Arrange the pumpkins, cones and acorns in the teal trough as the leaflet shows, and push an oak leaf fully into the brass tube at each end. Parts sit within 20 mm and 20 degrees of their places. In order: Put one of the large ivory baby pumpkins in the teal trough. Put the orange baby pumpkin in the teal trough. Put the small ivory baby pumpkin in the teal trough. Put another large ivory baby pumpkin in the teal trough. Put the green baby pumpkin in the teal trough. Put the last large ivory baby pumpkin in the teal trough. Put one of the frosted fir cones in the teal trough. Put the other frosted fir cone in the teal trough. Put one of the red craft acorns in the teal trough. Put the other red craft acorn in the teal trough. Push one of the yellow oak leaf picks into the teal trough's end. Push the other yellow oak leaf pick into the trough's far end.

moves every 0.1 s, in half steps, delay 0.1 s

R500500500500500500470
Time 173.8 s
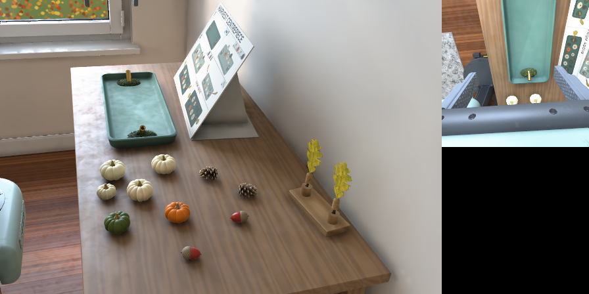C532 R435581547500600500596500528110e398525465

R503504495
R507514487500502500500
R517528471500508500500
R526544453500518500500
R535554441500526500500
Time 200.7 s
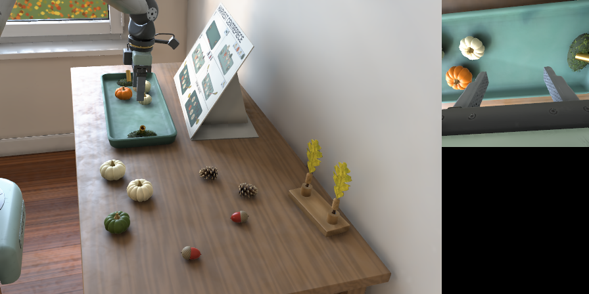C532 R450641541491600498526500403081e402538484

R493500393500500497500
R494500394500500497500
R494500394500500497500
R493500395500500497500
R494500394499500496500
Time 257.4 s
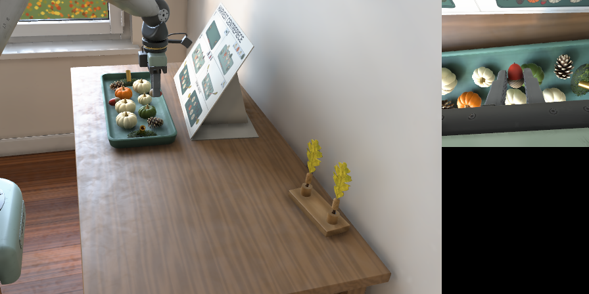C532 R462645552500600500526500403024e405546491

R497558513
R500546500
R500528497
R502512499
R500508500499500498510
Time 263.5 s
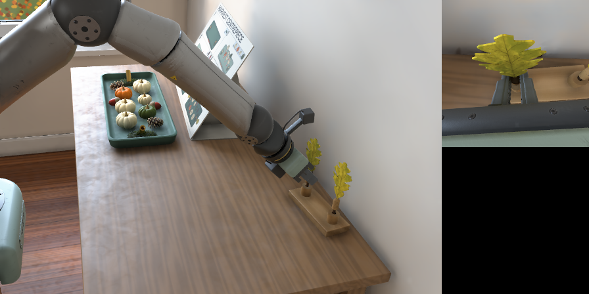C532 R559646457565571529540500408012e453549417

hold
R500498500
R500490500
R500480500
R500468500
R500464500
R500468500
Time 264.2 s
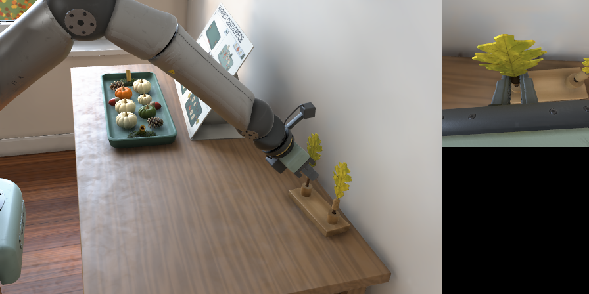C532 R559642457565571529540500409012e452547418

R500478500
hold
R500496500
hold
hold
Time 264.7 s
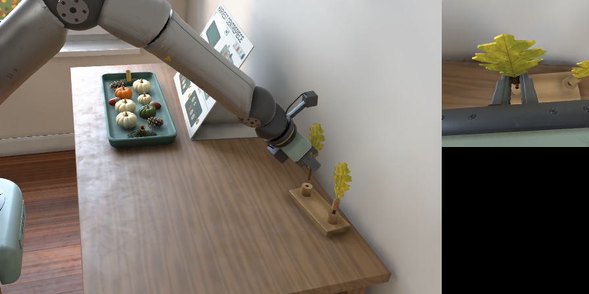C532 R559637457565571529540500408012e449544420

R488492502
R474484503498502501500
R452484508498514507500
R436488516497526513500
R433488518496532514500
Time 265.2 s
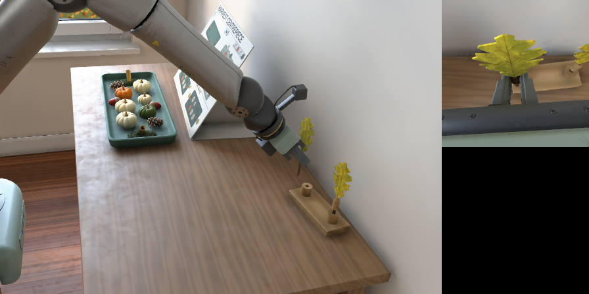C532 R551634459564573524534501406012e444539424

R440492518496534514500e440474617
R445496518496532514500e446488605
R441500519497536515500e445496604
R429500526498542520500e440500597
R421502530499546521500e439506590
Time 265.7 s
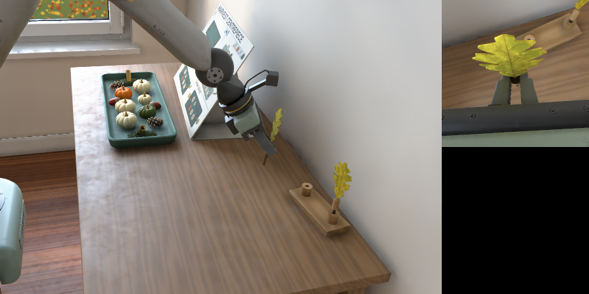C532 R534633464557582502502501400012e428533454

R414502531502550522500
R408502536503552523500
R406502540506554523500
R407502541509554524500
R407502541510554522500
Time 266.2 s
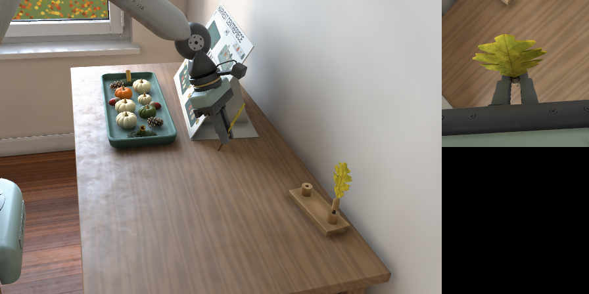C532 R509634474534593484455501411012e412534473

R406504542513554520500
R406502545515552519500
R406502545519552518500
R407504547521554516500
R410504547521552514500
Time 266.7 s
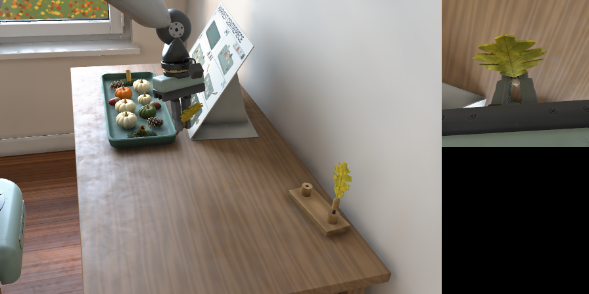C532 R483634486509599488417501444012e401533477

R414508549519546511500
R421512546516538507500
R439520536508522504500
R459526528
R478526518
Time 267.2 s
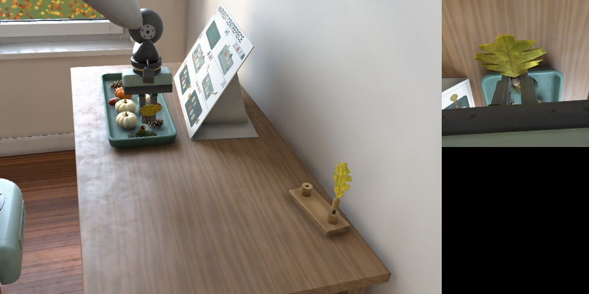C532 R463638497500600499403500474012e391529474

R493518508
R498508504501500502500
hold
hold
hold
R501502504
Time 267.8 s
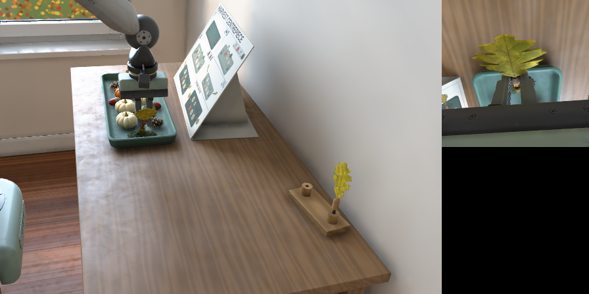C532 R461641499500600500403500474012e391530476

R499504508
R499506508
R498506507
R498506507
R498506507
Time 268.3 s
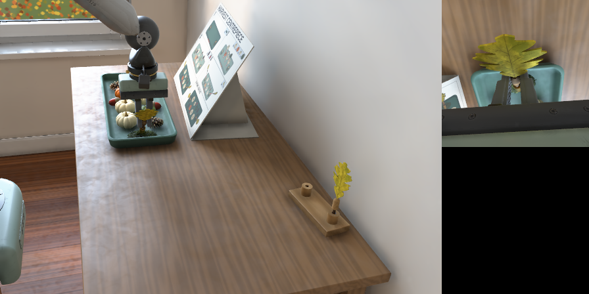C532 R460643501500600500403500474012e391531477

R499506506
R499508508
R499508511502500499500
R499506508
R499506508
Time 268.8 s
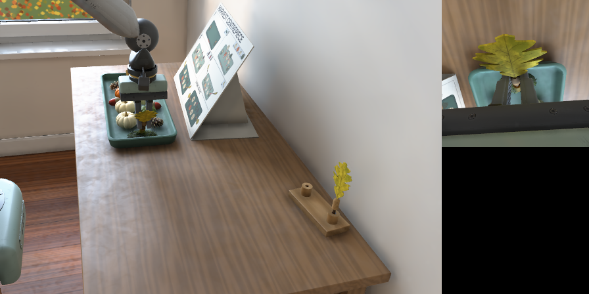C532 R460644503500600499403500474012e391532479

R499506508
R499504508
R498506510
R498506510
R498506507
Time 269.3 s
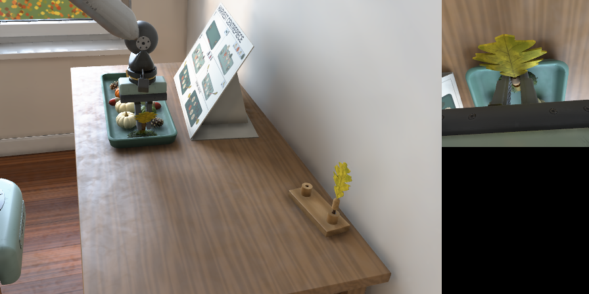C532 R460646505500600499403500474012e391534481

R498504507
R498504507
R499502506
hold
hold
R500500500500500500500
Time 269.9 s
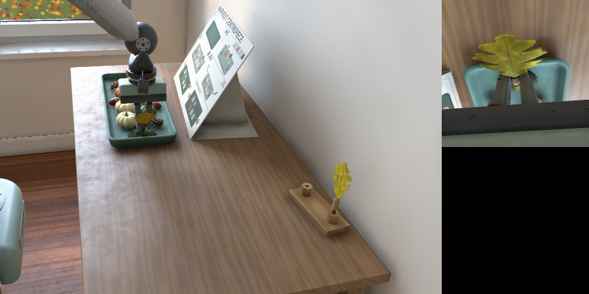C532 R459647506500600499403500474012e391534482

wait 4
R500500500500500500524
hold
hold
hold
R500494500
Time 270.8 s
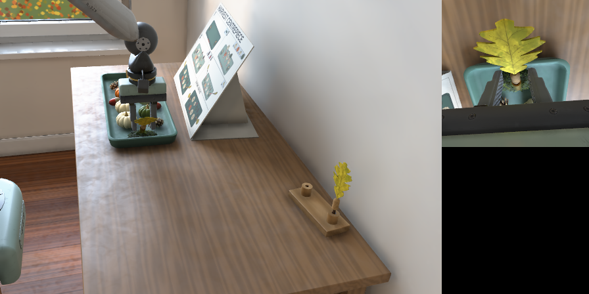C532 R459647506500600499403500474036e391534482

R500480503
R503456503
R508428501500498500500
R520416497496492498500
R541422493487482497500
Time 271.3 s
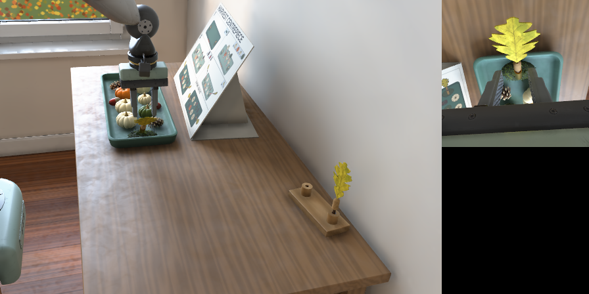C532 R461635506500600499404500473036e389531477

R559442491482474494503
R574470489480470491500
R581494486480470491500
R583506479481470489500
R583510469483470488500
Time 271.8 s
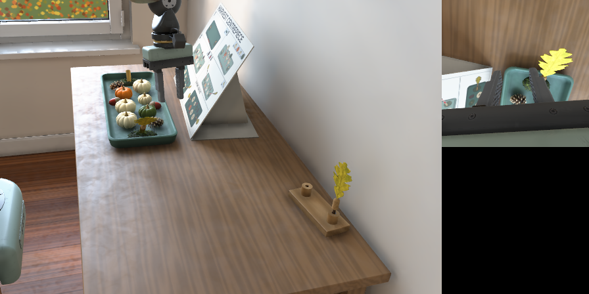C532 R479625503510598483414500449039e394534481

R581512463483468488500
R577512459483468485500
R572510452485470484500
R569510445486470483500
R566510442486470483500
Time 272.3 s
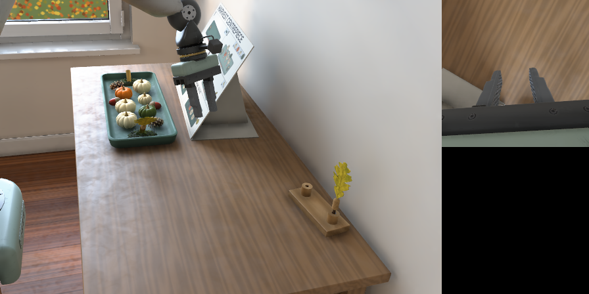C532 R501628491528592474433500426039e403539485

R559510440488470482500
R558510438489470480500
R555510435489468480500
R553510435491468479500
R550508434492470478500
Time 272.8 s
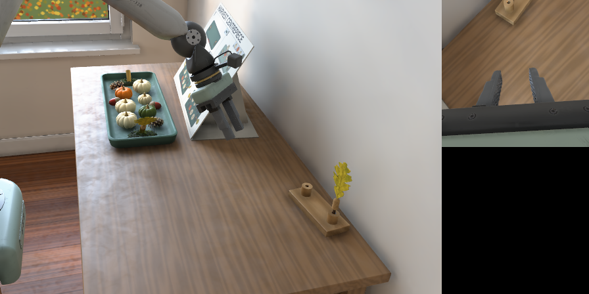C532 R518631474552582476458500409039e408539482

R550508434494470479500
R550510434494470479500
R548510436495470478500
R547510437498468478500
R548508436499470480500
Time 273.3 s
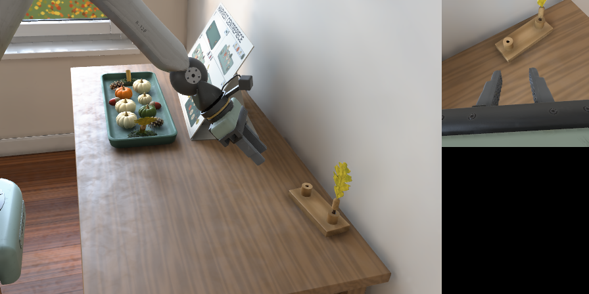C532 R532634456572568490486500401039e419536471

R548506436501470479500
R549508440501468479500
R550508441502468478500e566520426
R553512445505468478500e568532438
R556516452506472482500e567542443
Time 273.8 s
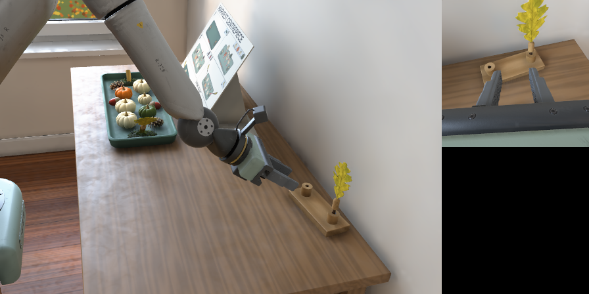C532 R546636439584552513516500401039e437537448

R561520461504480486500e563548454
R556520473504488492500
R540516489
R523508500
R510504502499500498500
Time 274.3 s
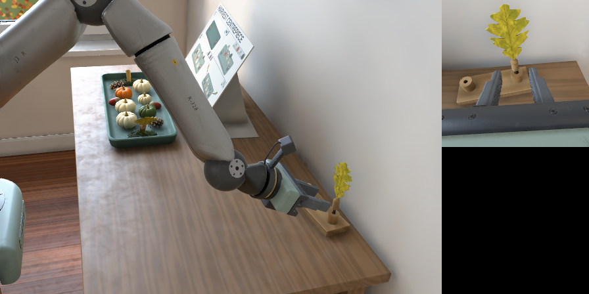C532 R559641431586544526529501404039e451548438

hold
hold
hold
R513506503
R526512507
R534518511
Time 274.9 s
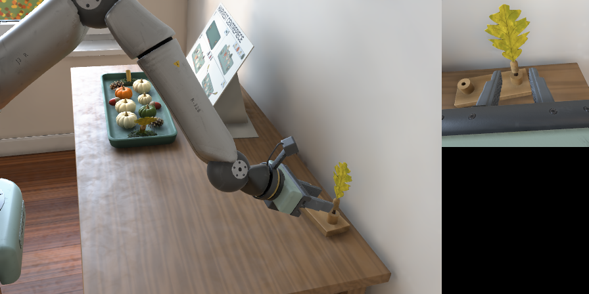C532 R561641432586544526529500404039e453550438

R534518511500500500487
R528514509
R515508506500500500485
R508504504
R507504502
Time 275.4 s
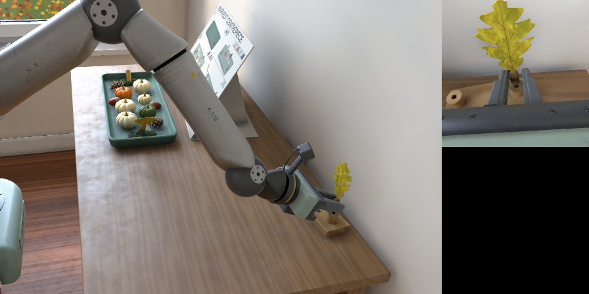C532 R569645434586544526529500404019e457556439

hold
hold
R500498500500500500488
hold
R500500500
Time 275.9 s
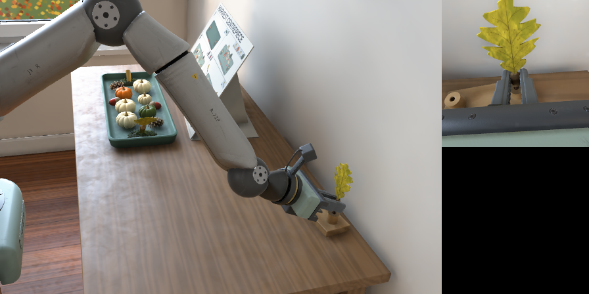C532 R570646434586544526529500404012e458556439

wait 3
R500498500
R500490500
R500480500
R500470500
R500466500
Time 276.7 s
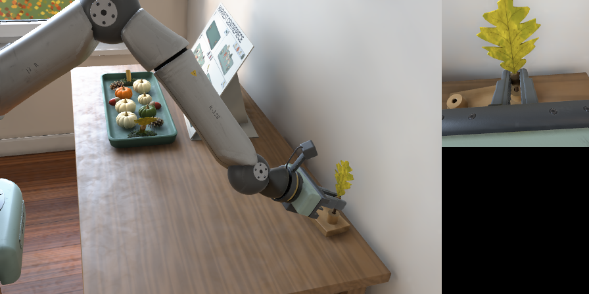C532 R570643434586544526529500404012e457555438

R500468500
R500476500
R500486500
hold
hold
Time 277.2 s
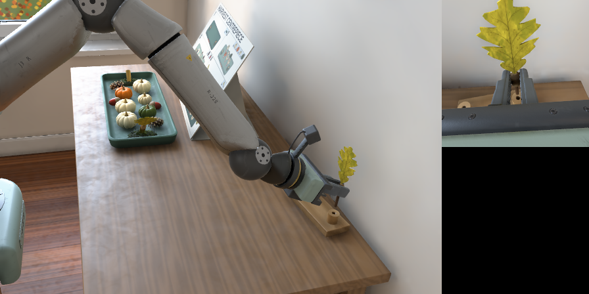C532 R570636434586544526529500404012e454550437

R494486499
R485470504
R467456519500496503500
R449450539498492504500
R434458558498488507500
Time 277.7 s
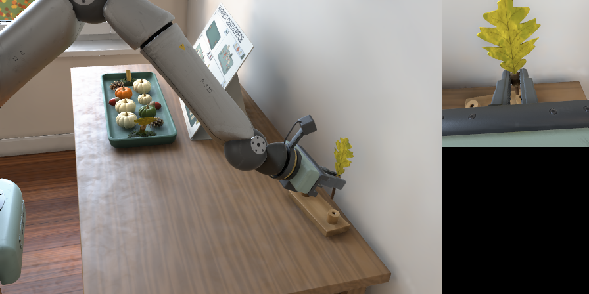C532 R566630436585544527530500405012e449545437

R427476575496484508500
R424492581495480509500
R424500584496478511500
R424502584494478512500
R424502584493478511500
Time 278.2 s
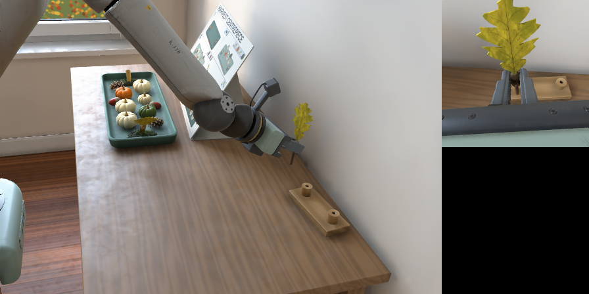C532 R546624456577552538545500411012e434533439

R426502583492478509500
R426504583492478509500
R426504583492478509500
R424502584493478508500
R423502583493478508500
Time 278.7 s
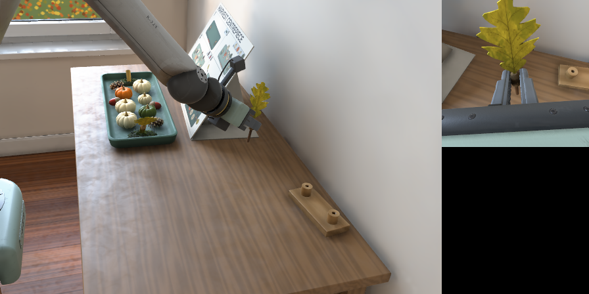C532 R525625479563561548562498422012e423527441

R424502581491480508500
R426502583491480508500
R426502583491478508500
R428502583491478508500
R431502584489480506500
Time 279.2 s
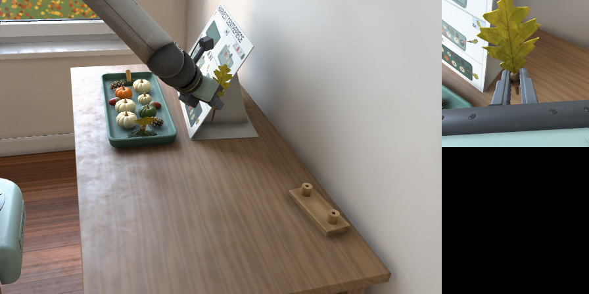C532 R503625502548569554577497436012e415523444

R431502586489480506500
R432502588491478505500
R434502587491478505500
R437502587489480506500
R438502589488480504500
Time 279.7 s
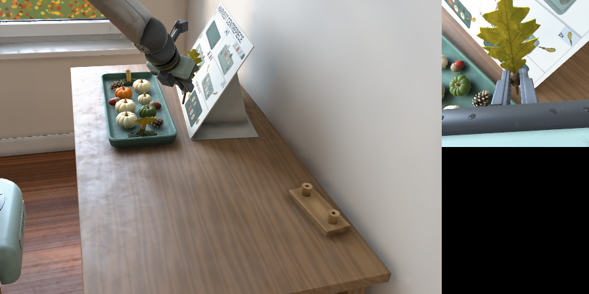C532 R484626527533577555589496454012e409523452

R440502592490480503500
R442500590488480502500
R445502591488480502500e483520555
R445502591490480500500e487524554
R446502592490480500500e484528557
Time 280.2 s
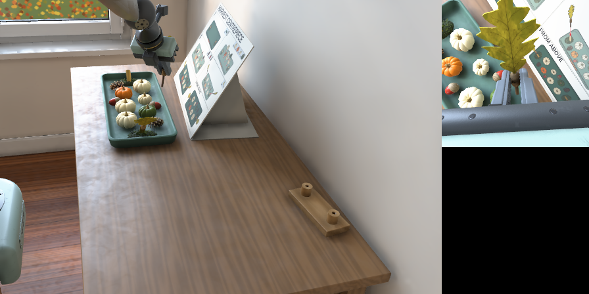C532 R468626552520584551596494473012e403528468

R444500594490480500500
R446500592488480502500
R445500591490478500500e471546569
R446502592490478500500e464554573
R444500594489480499500
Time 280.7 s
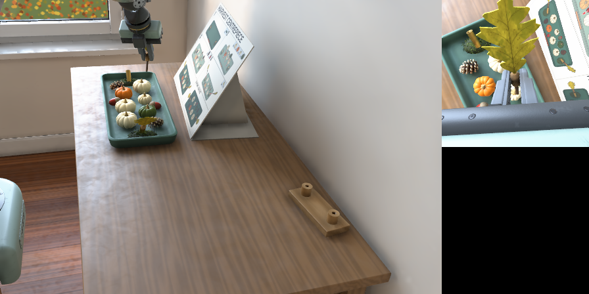C532 R452626577510589545599493493012e397538485

R446502592489480499500e477568567
R446504590492480499500
R447510591492482499500
R454524583493486498500e496592559
R458542569496490498500
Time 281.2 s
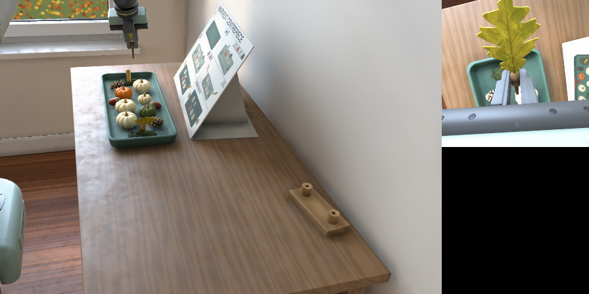C532 R437627603503593536599492513012e392558504

R471550544
R488550520
R497538505
R500524500
R502510499
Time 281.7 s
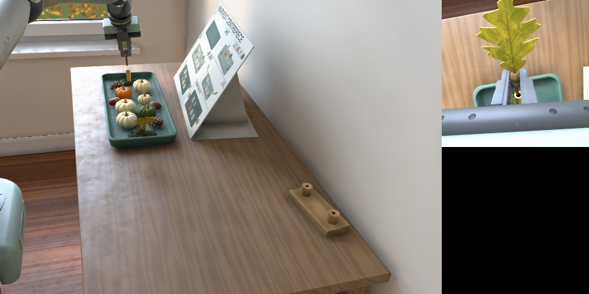C532 R430640614502594534598492517012e391573512

hold
hold
R502500499
R503502495
R504504492
R501504492
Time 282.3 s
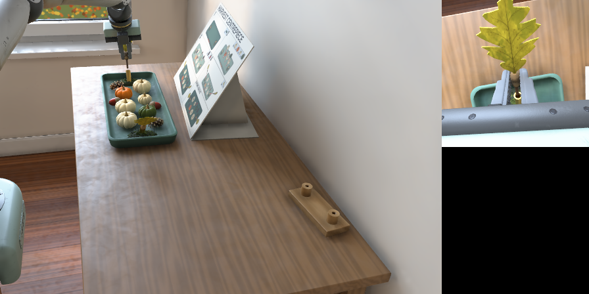C532 R431641613502594534598492517012e391573512

R502506493
R502506493
R502506493
R501506494
R501508492
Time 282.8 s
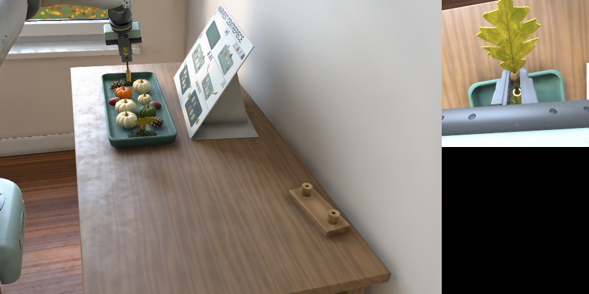C532 R431643611502594535598491517012e390571511

R504510489
R504506492
R502506490
R501506492
R502506493
